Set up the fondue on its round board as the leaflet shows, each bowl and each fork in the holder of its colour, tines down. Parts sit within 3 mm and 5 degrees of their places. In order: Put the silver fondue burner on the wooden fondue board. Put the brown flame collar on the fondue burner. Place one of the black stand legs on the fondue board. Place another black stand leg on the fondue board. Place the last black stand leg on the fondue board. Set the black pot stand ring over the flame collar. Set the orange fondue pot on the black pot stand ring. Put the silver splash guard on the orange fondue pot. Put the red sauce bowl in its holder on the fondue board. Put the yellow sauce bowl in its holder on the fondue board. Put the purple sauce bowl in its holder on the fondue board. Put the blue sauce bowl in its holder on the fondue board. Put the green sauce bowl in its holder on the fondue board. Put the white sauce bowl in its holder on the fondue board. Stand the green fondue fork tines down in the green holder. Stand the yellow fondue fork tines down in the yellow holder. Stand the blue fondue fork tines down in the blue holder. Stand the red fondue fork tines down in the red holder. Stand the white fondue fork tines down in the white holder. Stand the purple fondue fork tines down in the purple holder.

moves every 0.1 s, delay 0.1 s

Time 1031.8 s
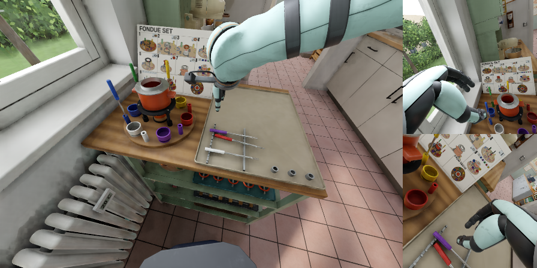C550 R516568338507600496520502598009t513523604i513555605m505536562e568490286 L435483294538583540543523412045t512490604i520433605m506432605e379505239 E494536

R520535490502508485500
R519538491501507486500
R516538491501507488500
R512534493501505491500
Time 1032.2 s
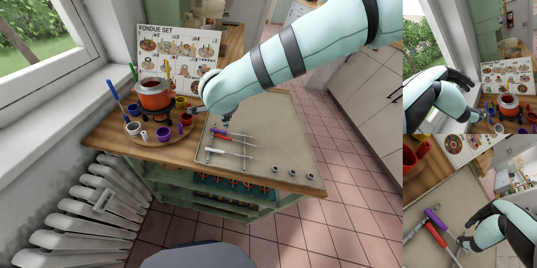C550 R525584334528596496532495595010t513523604i513555605m505536562e556494291 L435483294538584540543523412045t512490604i520433605m506432605e379505239 E494536

R507525496501503495500
R504516498500501498500
R502507498
R501501498500500500500
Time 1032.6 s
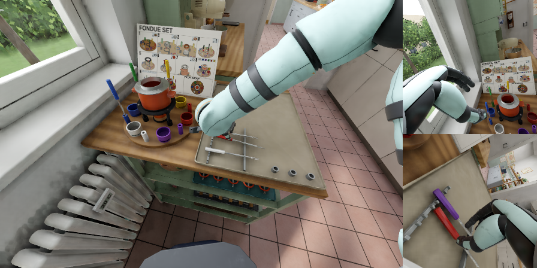C550 R528594332535594495535492593010t513523604i513555605m505536562e551499294 L435483294538583540543523412045t512490604i520433605m506432605e379505239 E494536

hold
hold
R501504500
R501511500
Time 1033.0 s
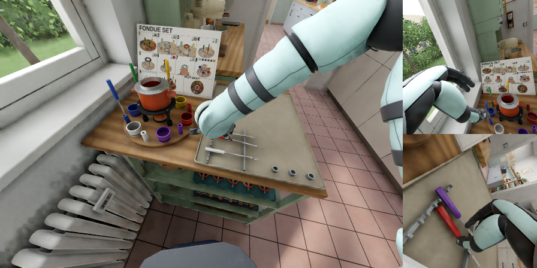C550 R528595332535594495535492593010t513523604i513555605m505536562e551500295 L435483294538583540543523412045t512490604i520433605m506432605e379505239 E494536

R501511499e499510507
R501508499t500503500i500498500e503512508
R501503499t500505500i500496500
hold
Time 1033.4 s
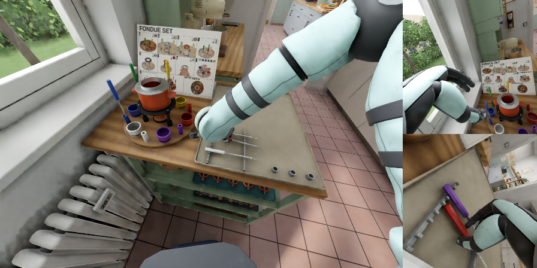C550 R528600333535594495535492593008t513524604i513555605m505536562e551504297 L435483294538583540543523412045t512490604i520433605m506432605e379505239 E494536

Rt500504500i500496500
Rt500504500i500495500
Rt500504500
Rt500502499i500497499
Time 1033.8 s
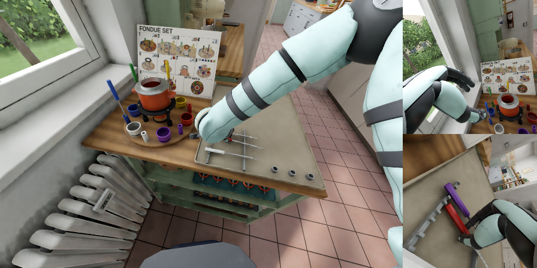C550 R528600333535594495535492593003t513528605i513551606m505536562e551503297 L435483294538583540543523412045t512490604i520433605m506432605e379505239 E494536

Rt500507497i501493497m500500498
Rt501512495i502488495m500500497
Rt501513495
Ri502488496m500500497
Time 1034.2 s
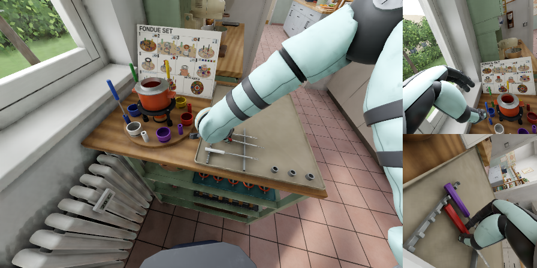C550 R528600333535594495535492593001t513529604i513550605m505536560e551503297 L435483294538583540543523412045t512490604i520433605m506432605e379505239 E494536

Rt501512496m500500497
hold
Rm500500497
hold
hold
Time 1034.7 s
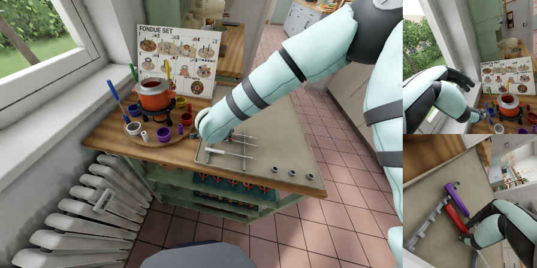C550 R528600333535594495535492593001t513529604i513550605m506537556e551503297 L435483294538583540543523412045t512490604i520433605m506432605e379505239 E494536

R501497499m500500498
R502496499
hold
R501498499t502512496m500501498
hold
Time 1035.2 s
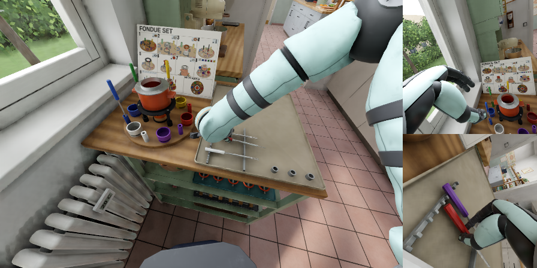C550 R528599333535594495535492593001t513529604i513550605m506537554e551503297 L435483294538583540543523412045t512490604i520433605m506432605e379505239 E494536

hold
R501495498500499499500
R501492498
R501494499
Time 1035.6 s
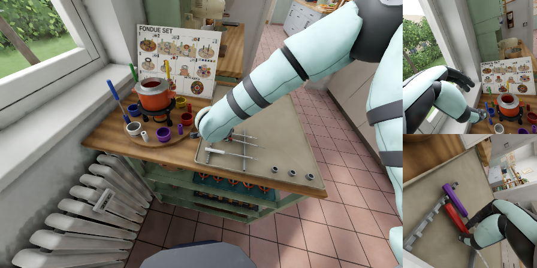C550 R528598332535593495534492594001t513529604i513550605m506538553e552502296 L435483294538583540543523412045t512490604i520433605m506432605e379505239 E494536

R501497499
hold
hold
R501491499
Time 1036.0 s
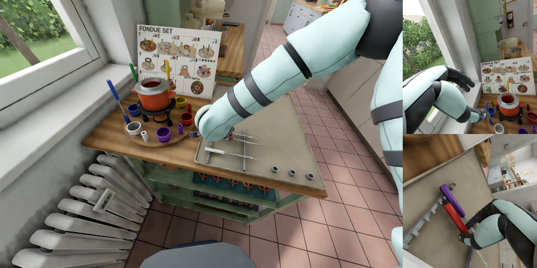C550 R528597332536593495534492594001t513529604i513550605m506538553e552502296 L435483294538583540543523412045t512490604i520433605m506432605e379505239 E494536

R501483499
R500477500501499502500
R498473503501498505500
R494469507500497510500
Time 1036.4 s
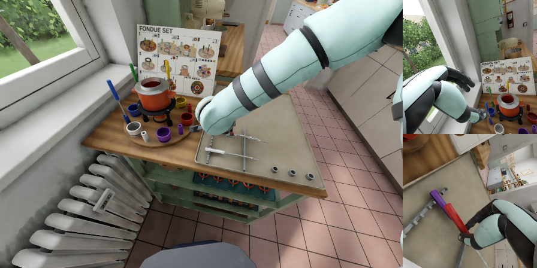C550 R527588333532595497533492594001t513529604i513550605m506538553e556496293 L435483294538583540543523412045t512490604i520433605m506432605e379505239 E494536

R491466511499495515500
R490467513500493517500
R489470513500493517500
R489473513500493517500
